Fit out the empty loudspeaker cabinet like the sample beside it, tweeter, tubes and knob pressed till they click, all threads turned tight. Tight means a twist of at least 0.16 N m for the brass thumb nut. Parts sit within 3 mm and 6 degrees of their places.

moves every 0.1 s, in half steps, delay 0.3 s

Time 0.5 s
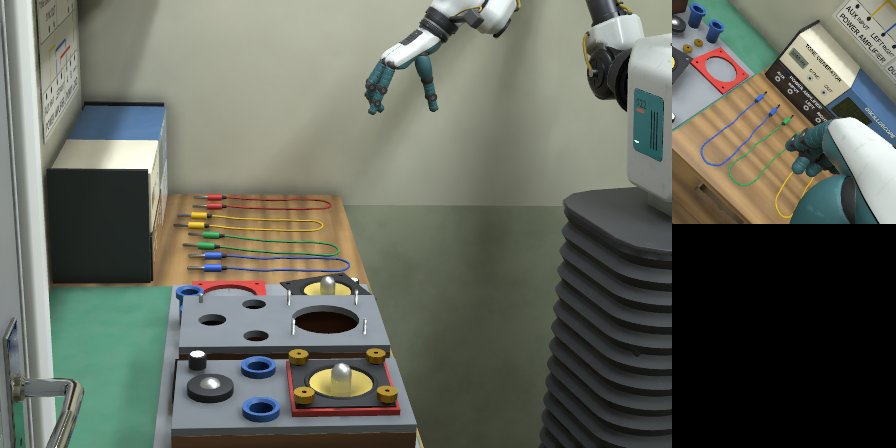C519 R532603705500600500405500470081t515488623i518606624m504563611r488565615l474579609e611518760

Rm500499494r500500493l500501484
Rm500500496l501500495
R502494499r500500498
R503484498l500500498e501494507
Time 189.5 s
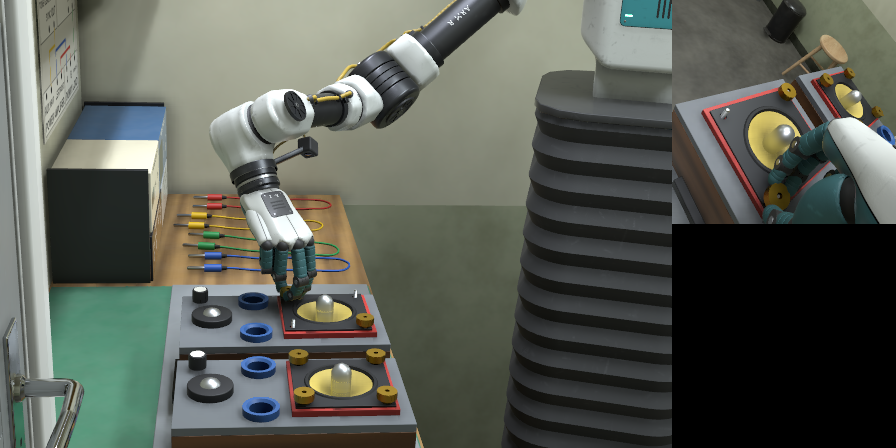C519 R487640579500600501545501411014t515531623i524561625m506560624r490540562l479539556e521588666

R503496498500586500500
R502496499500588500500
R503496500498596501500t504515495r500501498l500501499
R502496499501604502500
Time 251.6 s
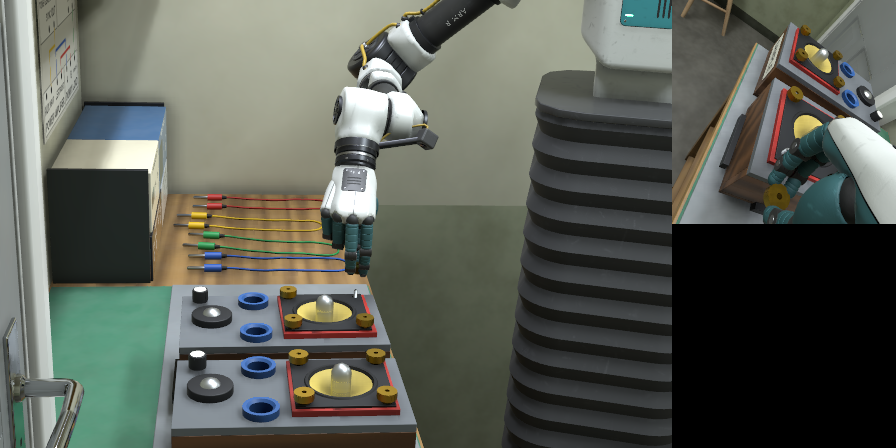C519 R512636596499600500498500400014t514531624i523561625m505559625r490543556l478542551e521583700

R502488486500462500500
R501488484500462500500
R501490484500462500500
R502492483500462500500
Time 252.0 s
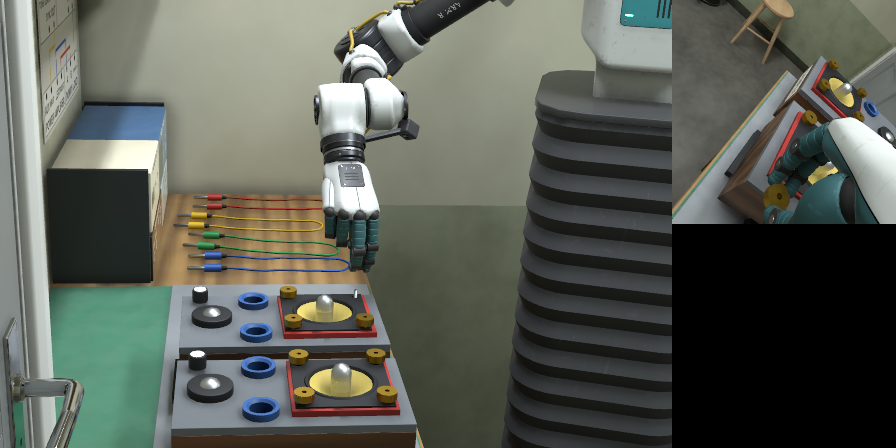C519 R511634594500600499522500403014t514531624i523561625m505559625r490543556l478542551e517579697

R502492483500464500500
R502492483500462500500
R501494484501462502500
R501496484501462502500
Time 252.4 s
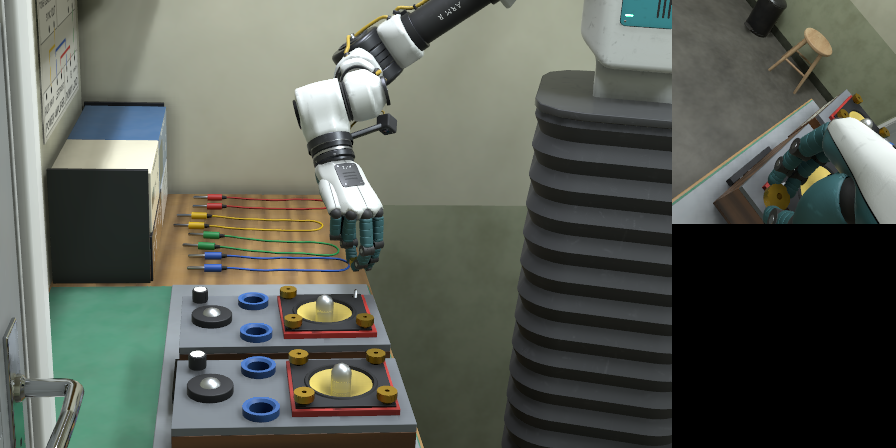C519 R511633591500600499549499413014t514531624i523561625m505559625r490543556l478542551e516581690

R502496483500462500500
R501496482500462500500
R501498482500462500500
R501500484501462502500
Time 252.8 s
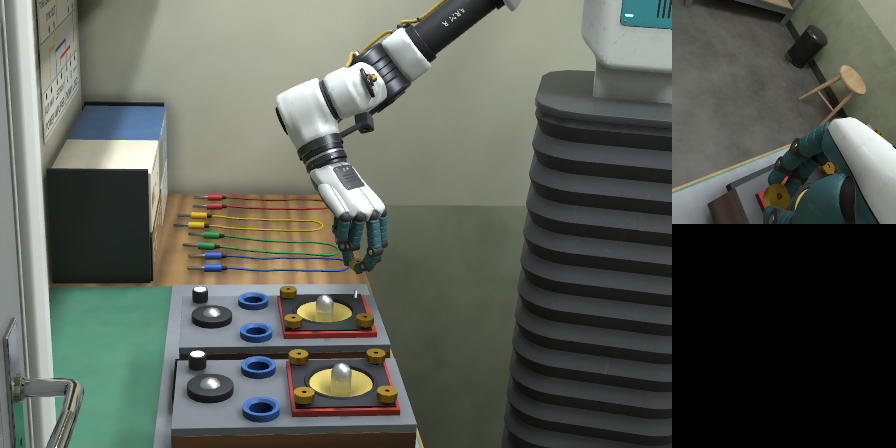C519 R511632587500600499573500432014t514531624i523561625m505559625r490543556l478542551e520587676

R500502487501464502500
R501504489500466500500
R501506492500470500500
R502512496501480502500
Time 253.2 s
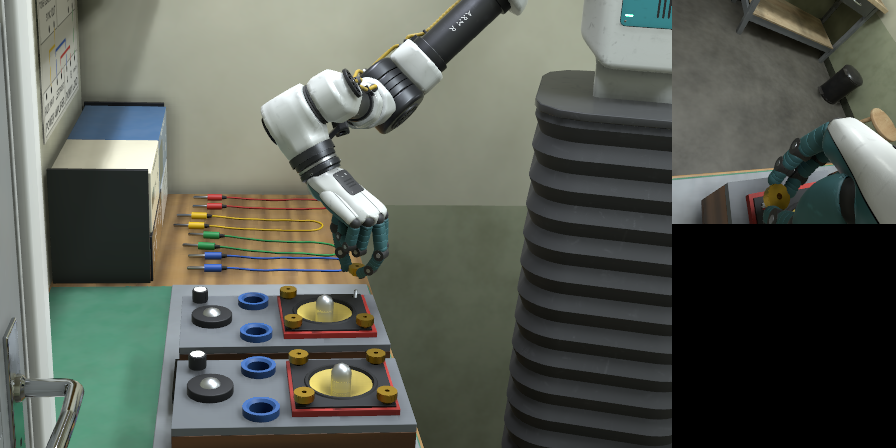C519 R511632584500600499588500452014t514531624i523561625m505559625r490543556l478542551e523590665

R503510498501492502500
R503504500500498500500
R501498502
hold
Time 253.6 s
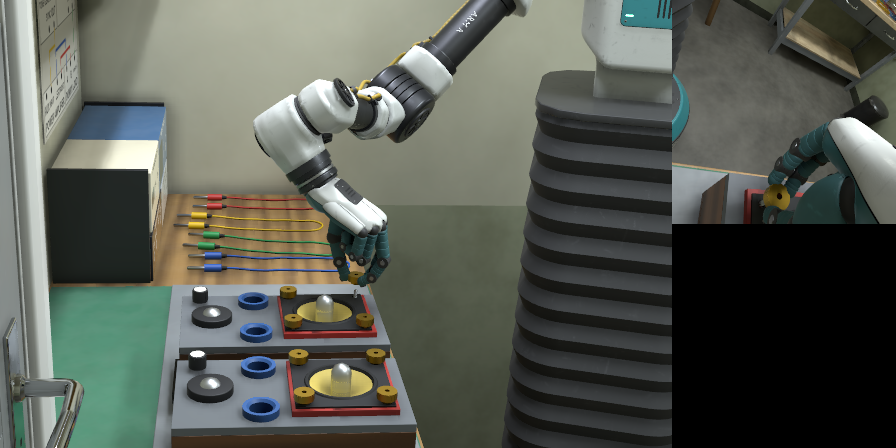C519 R511635582500600500595500469014t514531624i523561625m505559625r490543556l478542551e527590654

Rt501516495
hold
hold
R504496502
hold
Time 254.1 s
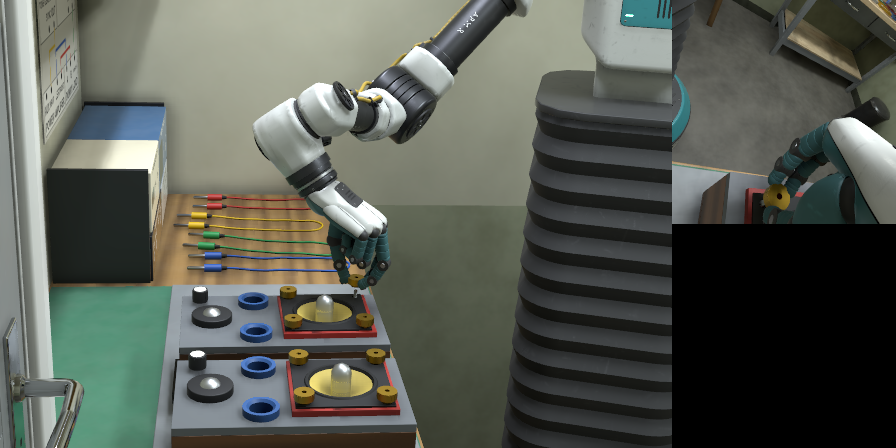C519 R511636582500600500595500469014t514531624i523561625m505559625r490543556l478542551e527591654

R502496503
hold
hold
R501500502
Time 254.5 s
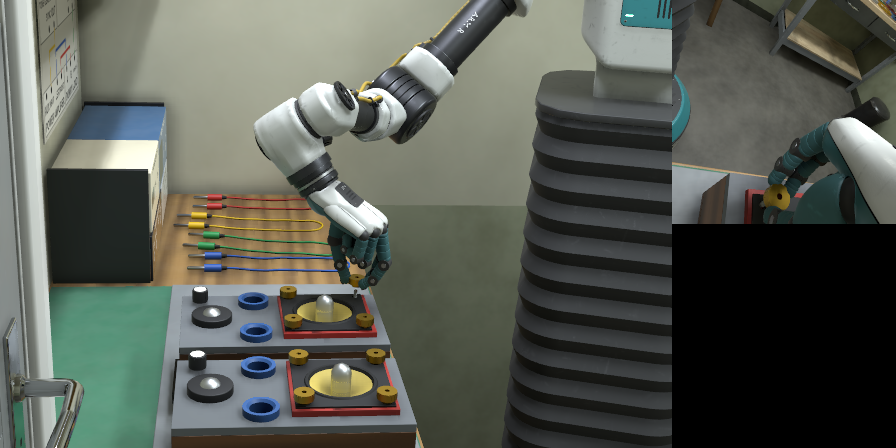C519 R511636582500600500595500469014t514531624i523561625m505559625r490543556l478542551e527591654

R500504500
R502508499
R503508500t501516495m501492496
R504510502
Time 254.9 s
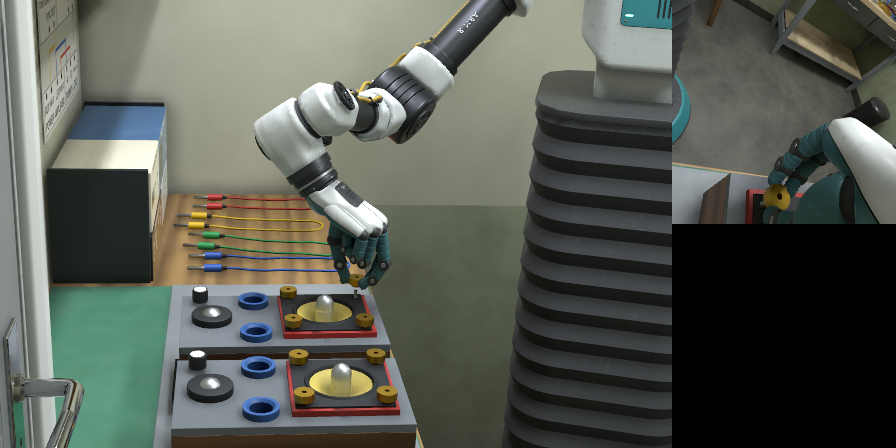C519 R511636582500600500595500469014t514531624i523561625m505559625r490543556l478542551e527591654

R504510502
hold
Rt502515496i499491498m499494497
Rt502517495i499491497m499493497
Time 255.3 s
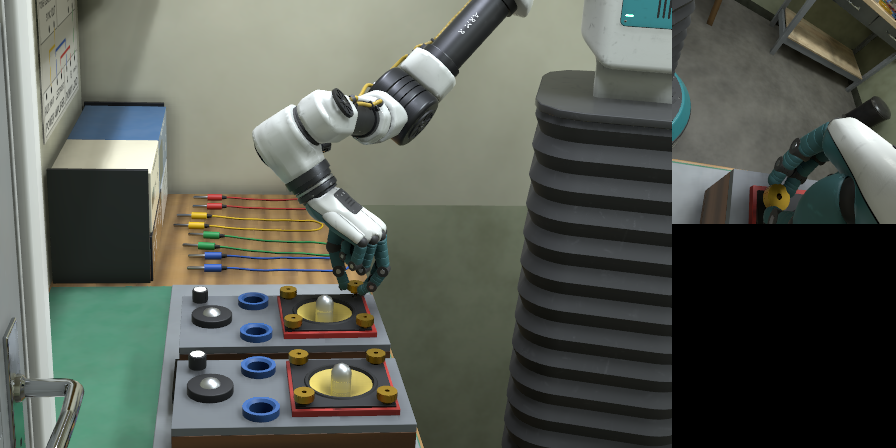C519 R511639582500600500595500469014t513531624i523560625m507559625r490543556l478542551e528591653

Rt502512497i499493498m499495498
R501498502500506500500t502515496i499492497m500494497
R501498502501542502500t503516495i498491497m500493497
R501498502501580502500t503517495
R500498503498598501500
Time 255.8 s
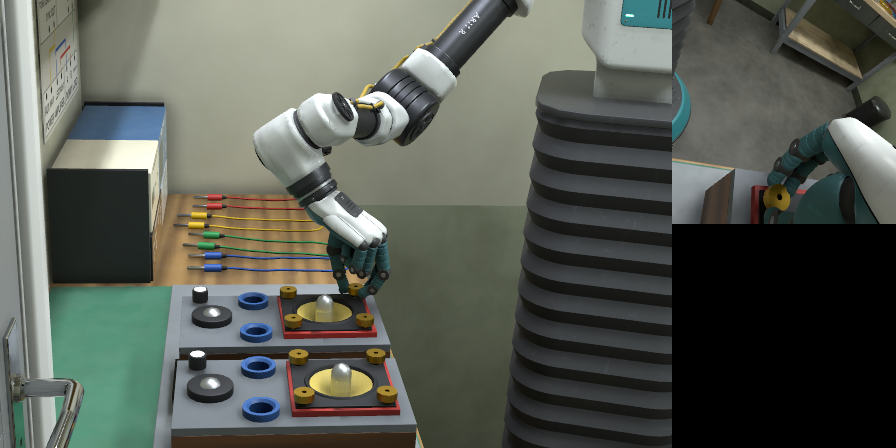C519 R511639582500600500595500469014t513530624i524560625m506559625r490543556l478542551e528591653

R500498503497602500500
R501498502497600500500
R501498502500596500500
R503498500500598500500
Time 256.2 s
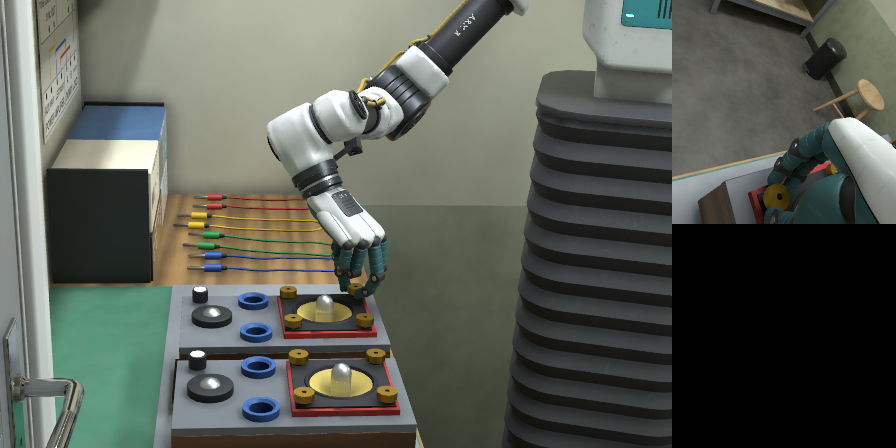C519 R511639582499600501570501429014t513531624i523560625m507559625r490543556l478542551e526593668

R503498500498598501500t505516495i499490496m499491496
R501498502498602501500
R501498502500602500500
R503498500501606502500
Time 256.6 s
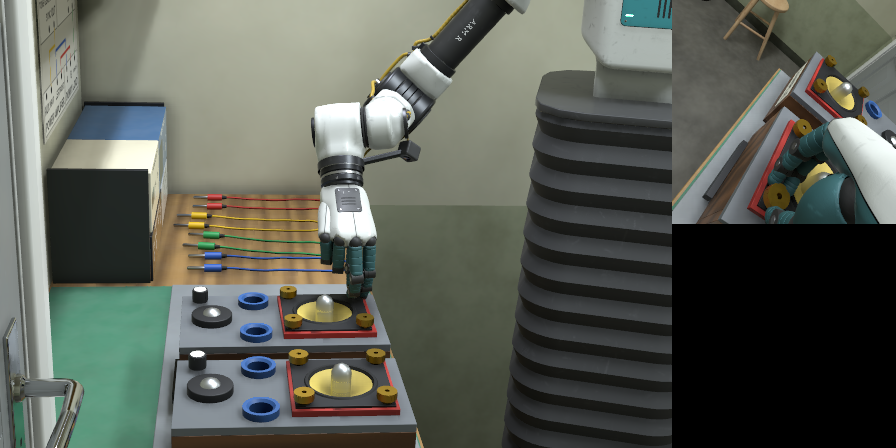C519 R510639582500600501507501400014t513531624i523560626m507560625r490543556l478542551e531597681

R503498500501608502500
R503498500501606502500
R501498502501606502500
R501498502501606502500
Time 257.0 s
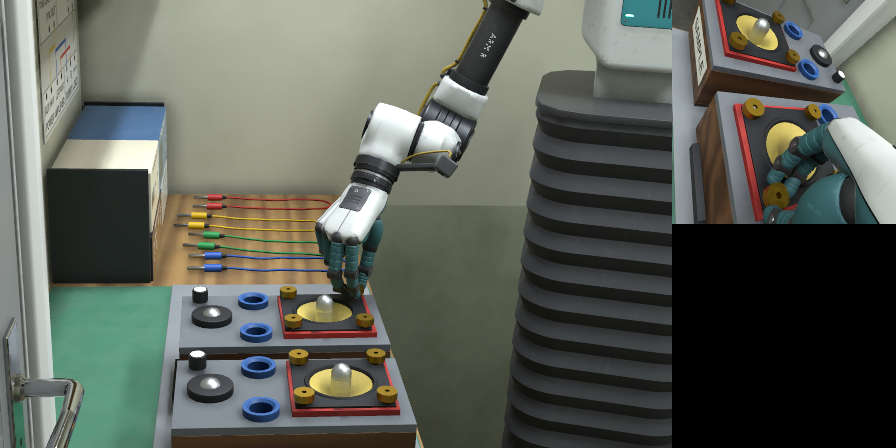C519 R510639582501600500430500428013t515531624i525561625m506559625r490543556l478542551e556610671

R503496500501606502500t502516495m500493497
R503496500501580502500t501508498i499495499m500497499
R502496499500540500500t500500499i500501500m500501500
R500496500500484500500t501498500i500503500m500502500
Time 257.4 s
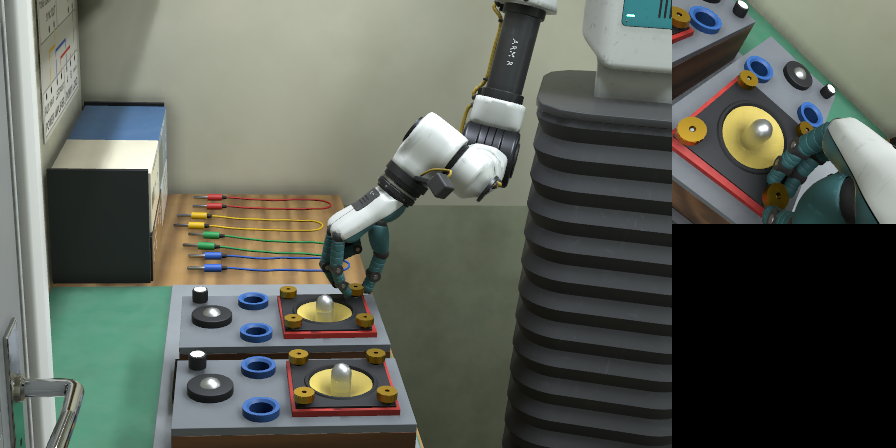C519 R510639582500600499401500488013t515531624i524560625m506558624r490543556l478542551e566611657

R501498502500430500500t501496500i500505500m500504500
R503498500500398500500t501495500i500507500m500508500r500498502l500499502
R503496500500390500500m500509500r500499504l500499503
R502494499498388501500t500499500i499503500m500506500r500498507l501497504
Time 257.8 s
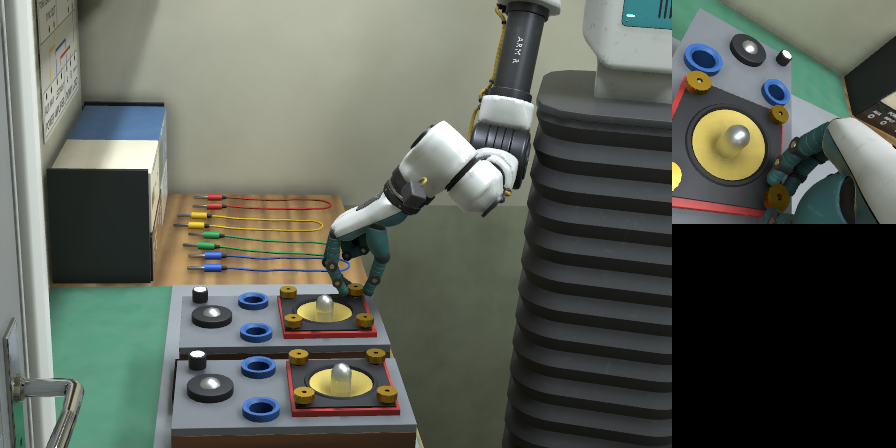C519 R510639582500600500401500511018t514528624i524562625m506560625r490543556l478542551e567610654

R502496499498388501500l501499505
R504496499499390498500r500500504
R506496498499394498500r500500502l500500503
R504496499499398498500r500500502
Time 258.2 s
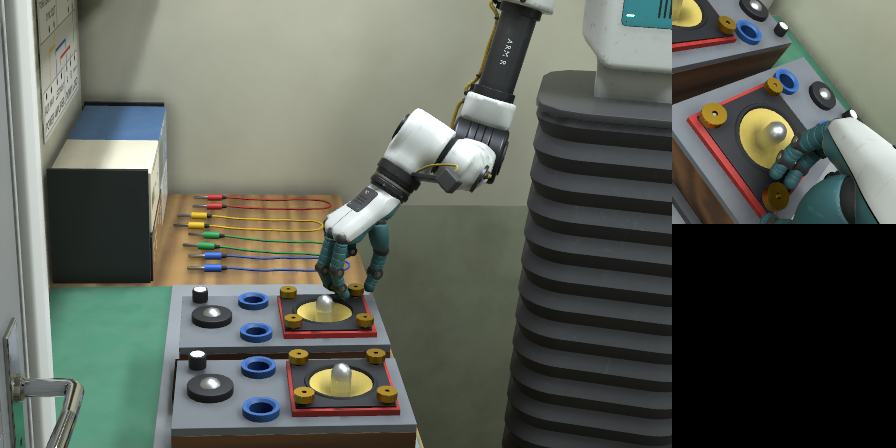C519 R510639582500600500423500436029t515524624i524568625m506569625r490541561l478539554e554610673

R504496499499400498500l500500502
R504494499499402498500r500500502
R503494498499402498500r500499501
R502496499499406498500r500499501
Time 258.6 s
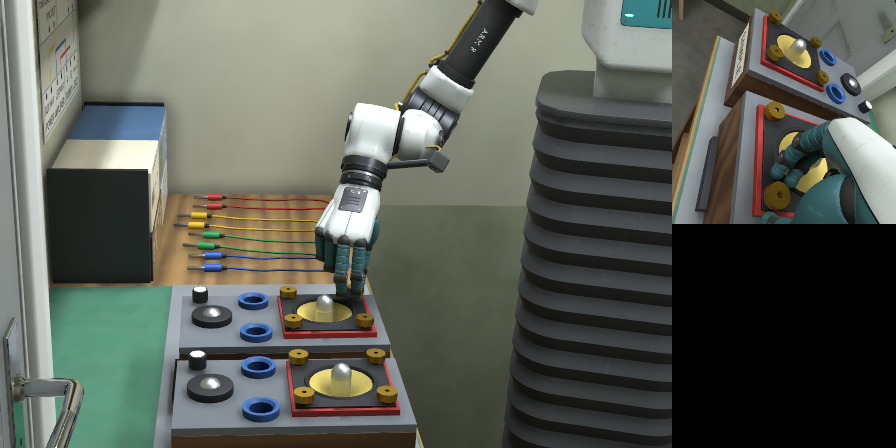C519 R510640582500600501488501401028t515525624i524568625m506569625r490541564l478539558e534599682

R502496499499402498500
R503494500499396498500t500501500
R504494499499392498500t500505500i500496500m500496500
R504494499500390500500
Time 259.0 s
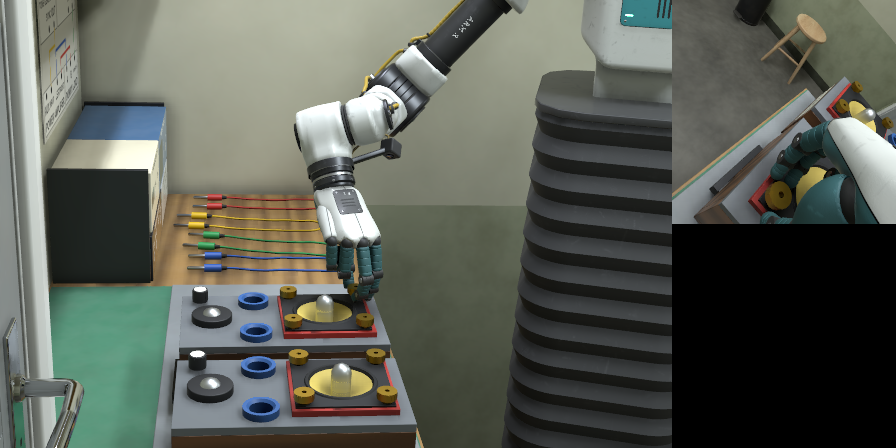C519 R510640582499600500555501416028t515525624i524568625m506569625r490540566l478539559e526593672

R504494499502418499500t500505500i500496500
Rt500504500i500496500m500496500
R504496502501522502500t500499500m500496501
R502496503501572502500t500501499i500501500m500501500
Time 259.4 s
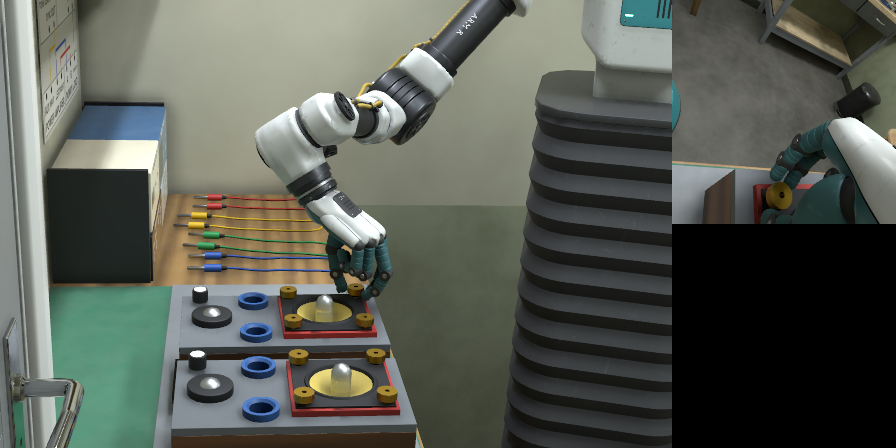C519 R511639582500600499598500478021t515529624i524565625m506566625r490540566l478539559e530591649

R501498504500600500500t501508498i500498499m500499499r500500499l501500499
R501496502499606498500t502515496i499495498m500497498r500500497l501500497
R504496499497604500500t502517495i499493498m499494497
R503496498498602501500t501514496i499493498m499493497r500500497
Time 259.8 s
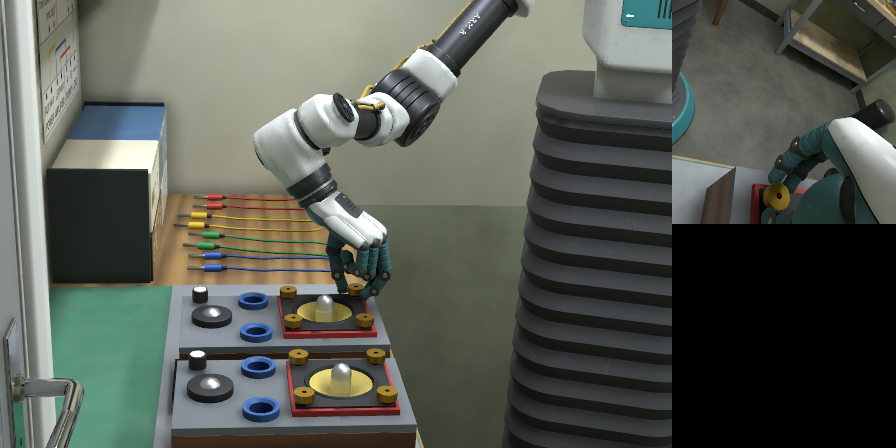C519 R510639582499600501589501454019t515529624i524563625m506563625r490540566l478539559e526592662

R503496498498596501500i499493498m499492497r500500497l500500498
R502496496500596500500l500500498
R502496496499596498500t501514496i498493498r500500497l500501498
R500496497498600501500r500500497l501501498
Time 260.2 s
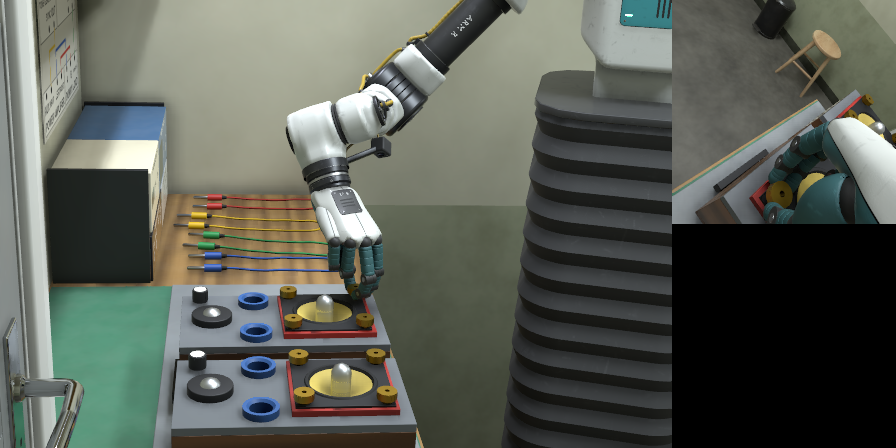C519 R510639583500600501542501409014t515533624i524562625m506564624r490540563l479539556e527594677

R499496498500604503500
R499496498501608502500t501515495i499493498r500501497l500501498
R499498498501610502500
R497498500501610502500
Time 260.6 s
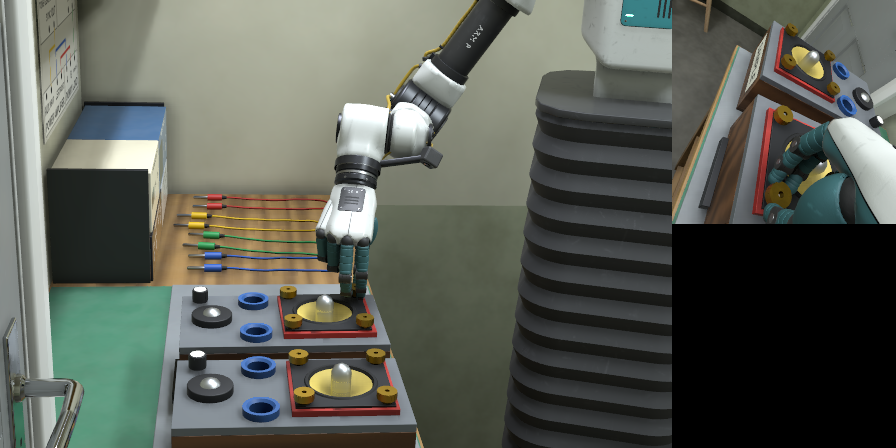C519 R511639582501600500473500404014t515533624i523561625m505562624r490540560l479540554e540603681

R497496500503612500500m501495499r499501499l500501499
R498496501503612500500
R498496501503608500500t501514496i499495499m500497499r500501499
R500496503503578500500t500506498i499498499m499498499
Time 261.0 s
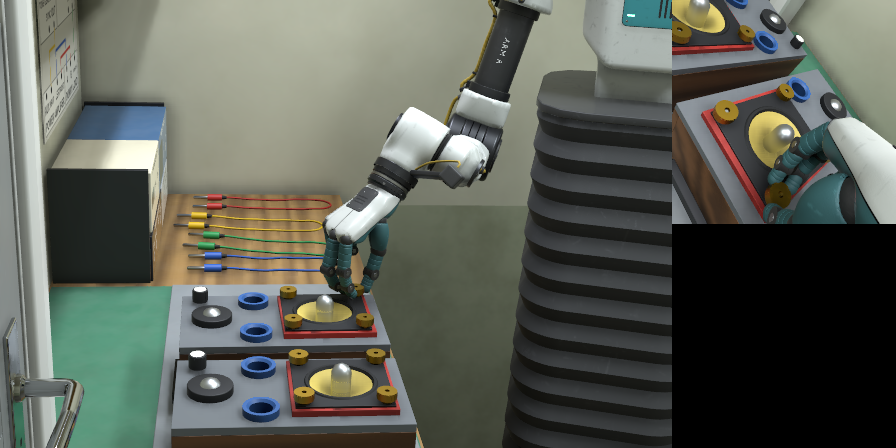C519 R511639582500600499408500460014t515532624i524561625m505561624r490541557l478541552e564611662

R500496503503534500500t501500500i500501500m499501499r501499500l500499501
R500498503503476500500t501498500i500504500m500503500
R500498503503424500500t501497500i500506500m500505500
R502498503502396499500t501498499
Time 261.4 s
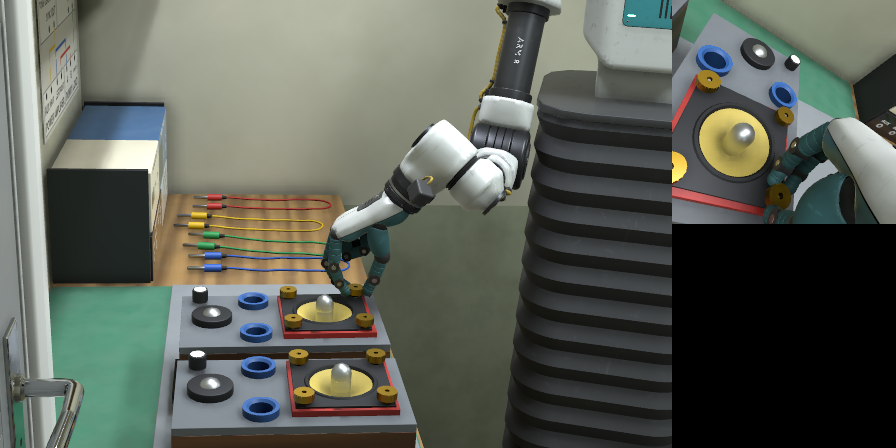C519 R511639582500600499402500520014t514531624i524560625m506562624r490542556l478542551e568609649

R504498502502386499500m500501500
R503498500500386500500
R504498499500386500500t499499500m501500500r500500502l501500501
R504498499500388500500i500501500m500501500r499500503l500500502
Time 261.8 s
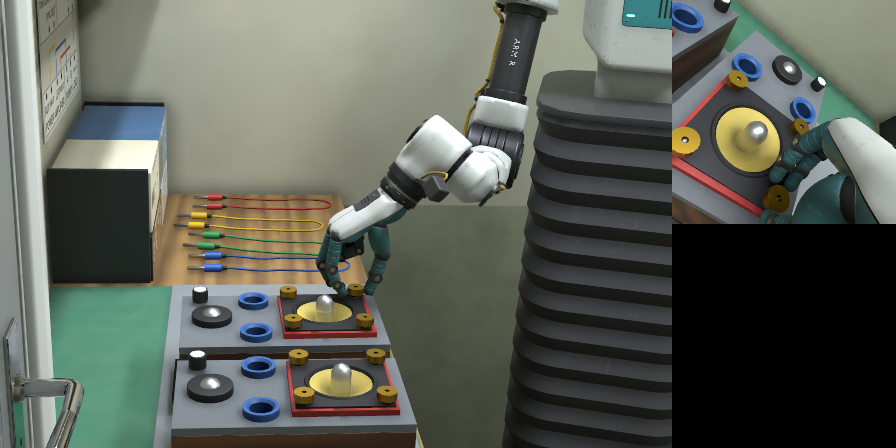C519 R510639582500600500405500469024t516527624i524566625m505566624r491541557l478541552e562611664

R504498499502392499500r499500503
R506498501502396499500m500502501r500500504
R506498501502400499500i500501501r500500504l501498503
R503498500499402498500r500500504l501498504
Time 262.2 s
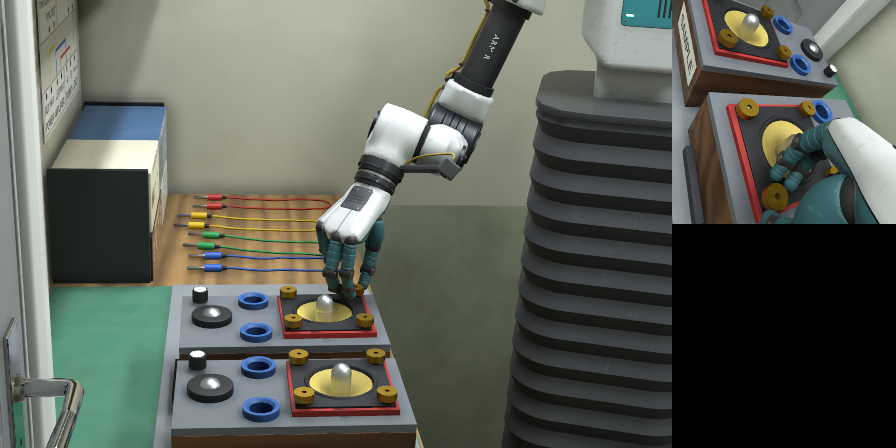C519 R510639582499600500456499410025t515526624i524567625m506566624r490540559l478541553e542605680

R502498499499404498500r500500504
R502496499500404497500t500499500r500500502l500499502
R503496500502400499500m500501500r500500502l500500502
R503496500500396500500t500503501i500495500m500497500
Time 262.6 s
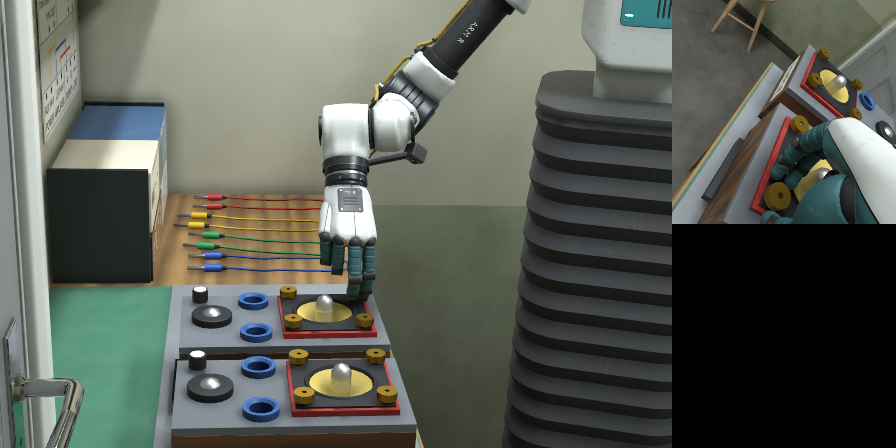C519 R510639582499600500526500404027t515526624i524568626m506568625r490540563l479539557e527594679

R503496500499390498500i500494500m500495500
R506494501500390497500t500504500i500494500
R506492501502424499500t500503500i500498500m500498500
R506492501502466499500t501505499i500497499r500500499
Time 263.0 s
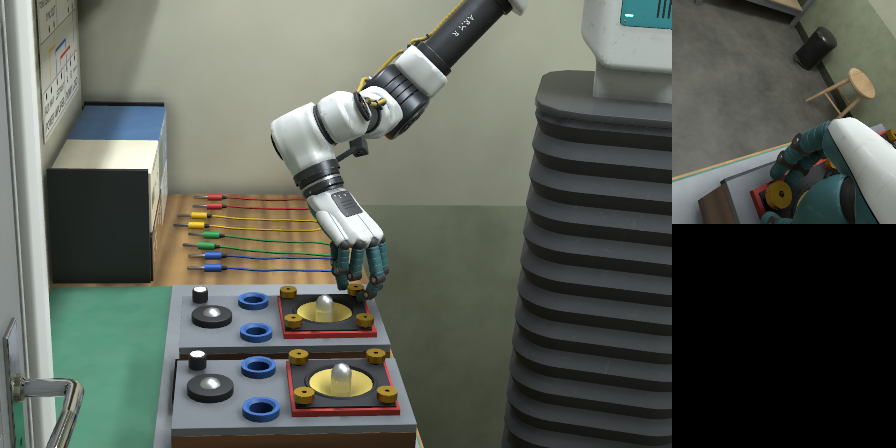C519 R510640582499600500578501438027t515526624i524567626m506568625r490540566l478539559e526593665

Rt501512497i499494498m500496498r500500497l501500498
hold
R504496502500502500500t501508498i499496499m500497499r500500497l501500497
R503496500500536500500t501509498i499496499m500497499r500500497l501500497
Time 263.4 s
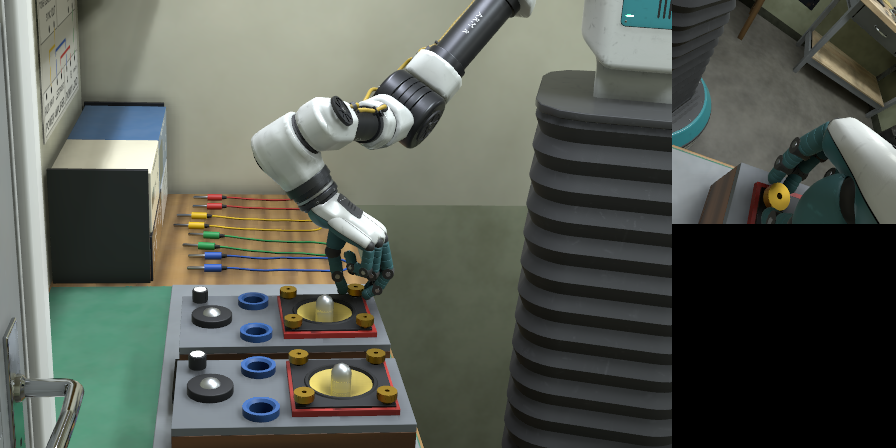C519 R511639582500600499599500487019t515529625i524562626m506563625r490540566l478539559e530590647

R503496500501580502500t501511497i499495499m500496499r500500497
R501496502500602500500t501513496i499494498r500500497l500500498
R501496502497606500500t502514495i499492497m500495498r500500497l500500498
R503498500497604500500t503516495i499491497m500494497l500500498
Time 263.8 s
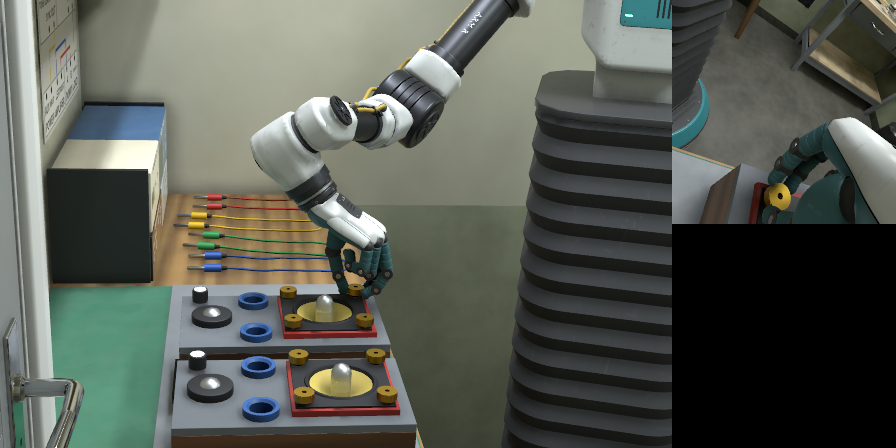C519 R510639582500600500595500470015t515531624i524561625m506562624r490540562l479539556e528592656

R502498499500598500500m500493497r500501497l500501498
R502496499500596500500l500501498
R502496499498598501500
R502496499498596501500r499501499l500501499
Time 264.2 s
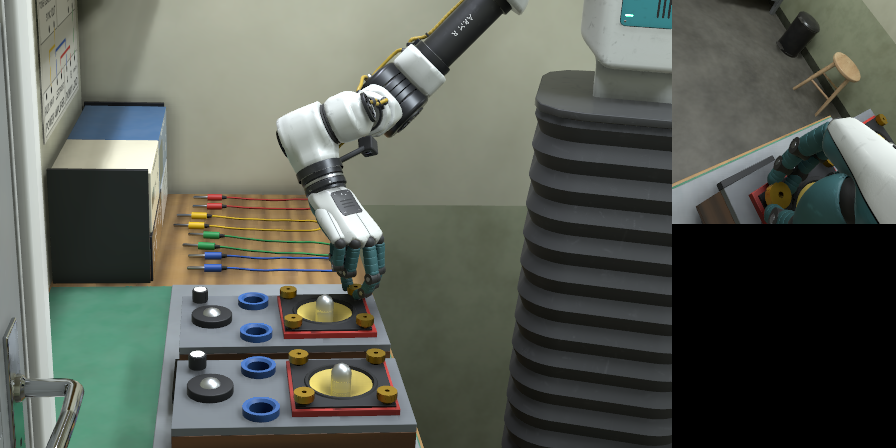C519 R511639582500600500548500412014t514532624i524560625m506562624r491540559l479539553e527594677

R502498499500598500500
R502498499500600500500
R499496498501606502500t503515495r500502499l500501499
R499498498503610500500
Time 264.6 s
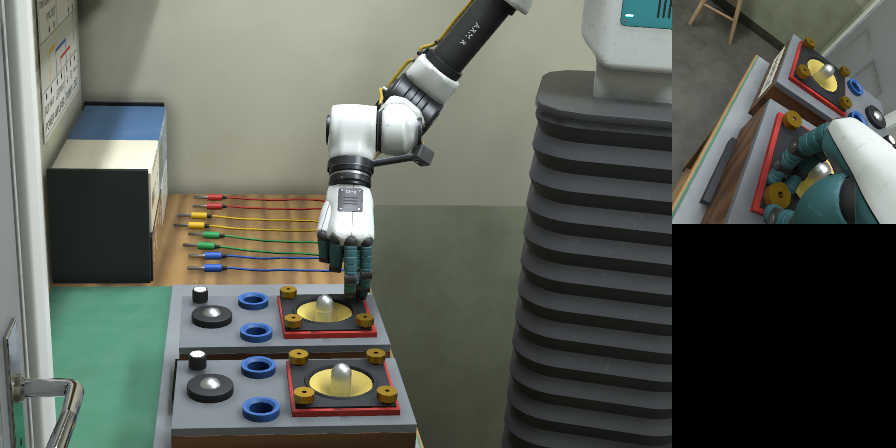C519 R511639582500600500480500402014t514532624i525560625m506562624r490541557l479541552e540603681

R500498500503610500500
R500496500503610500500t503515495m500496498
R500496500503610500500
R498496501501608502500t502510497i498495498m500498499
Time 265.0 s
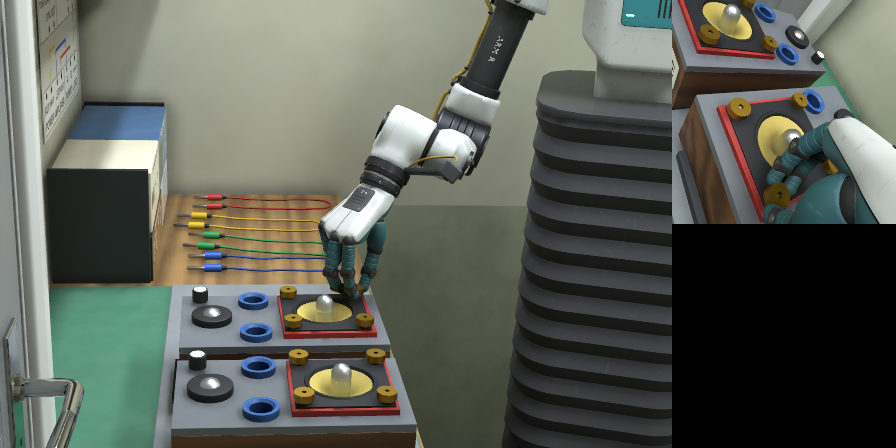C519 R511639582501600499417500444014t515532624i525560625m506561624r490543556l478542551e561611667

R501496502501574502500t501504499i499498499m500499500
R501496502t500500499i500501500m500501500
R500496503503470500500t500498500i501503500m500503500
R500496503502420499500t500496500i501505500m500505500
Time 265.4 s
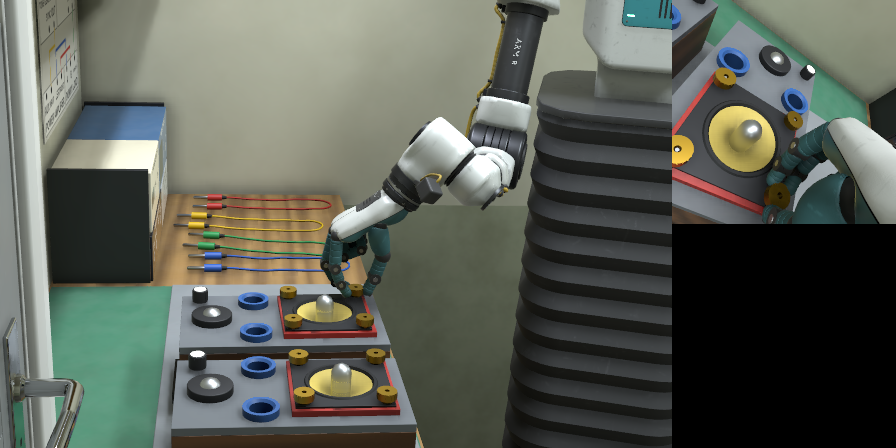C519 R510639582500600499401500511014t515531624i524560625m506561624r490543556l478542551e567610652

R501498502500392500500t500496500i500507500m500506500r500499502l500499501
R503498500500386500500m500504501r500498506l501498505
R504498499500386500500r500498504l500498504
R504496499500388500500m500501501r500499507l501498506
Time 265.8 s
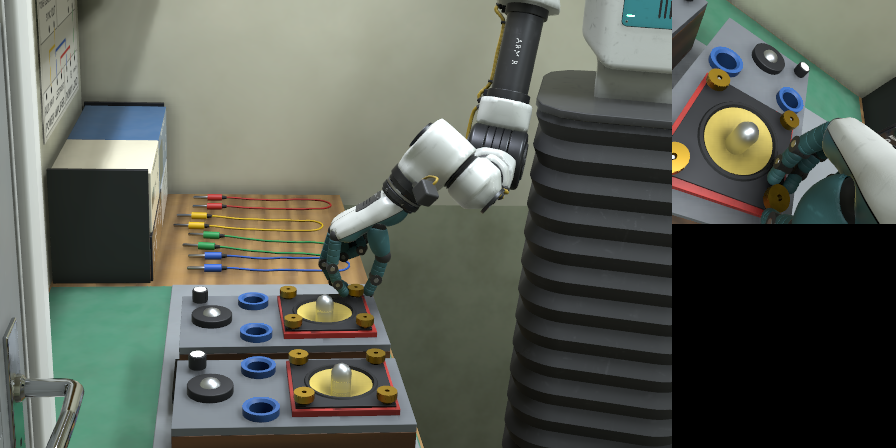C519 R510639582500600500400500497021t516527624i525563625m506564624r490543556l478542551e567610655

R504496499500392500500t500501500i499501500r500499505
R504496499499394498500r500499505l501500504
R504498499499398498500r500500502l500500502
R504498499499402498500r500500501
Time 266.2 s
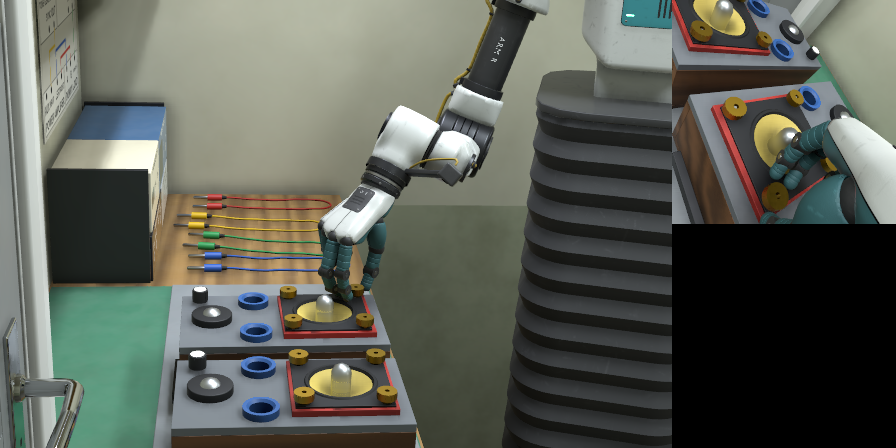C519 R510639582500600500434500425028t515525624i524568625m506568625r490541561l478539555e553609674

R504496499499404498500l500500501
R504496499499404498500
R503496500500406497500
R503496500502400499500
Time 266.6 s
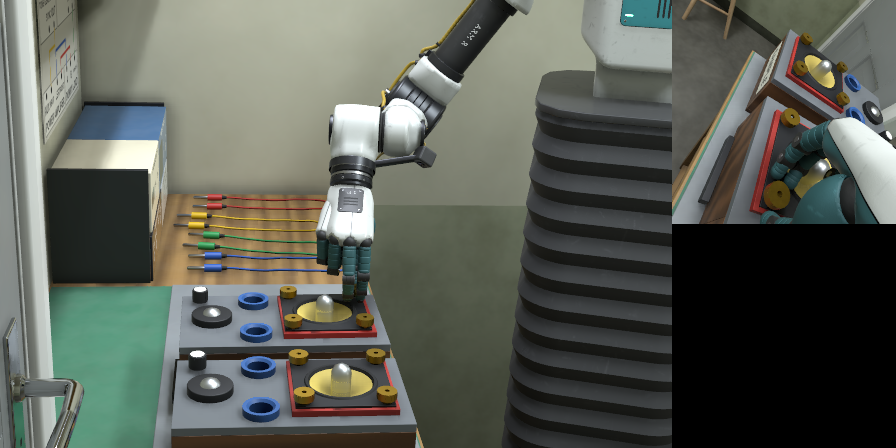C519 R510640582499600500503500400028t515526624i523569625m506568625r490540566l479539559e533598682

R502494499500394500500t500504500i500497500m500495500
R504496499500392497500i500496500
R506494501500394497500t500504500m500495500
R507494499500428497500t500504500i500496500m500499500
